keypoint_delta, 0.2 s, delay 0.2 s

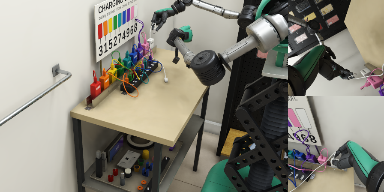R 83 592 1761, -34 79 -50, -87 -6 49, 1, tips 15 36 125, 17 58 126, 7 45 63, -10 42 56, -22 42 51. L 183 569 1578, -33 26 91, -94 -5 -33, 11, tips 17 -29 106, 17 -65 108, 7 -44 74, -10 -40 66, -21 -39 59. Base. Camera 744, 2 50 87, 100 -4 0

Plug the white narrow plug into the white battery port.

R500501500496499502504499498t502515495i502485495r500500500l500500500 L500500500504500501496500498t500501500i500500500m500500500r500500500l501500500 B500500500
